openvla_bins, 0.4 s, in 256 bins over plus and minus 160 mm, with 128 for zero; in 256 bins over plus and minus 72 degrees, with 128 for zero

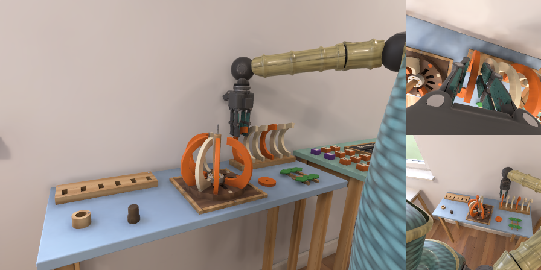R 140 -15 951, -2 97 23, 89 -9 45, 28. Camera 348, 3 -97 -24

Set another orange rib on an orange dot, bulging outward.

128 128 128 128 128 128 0
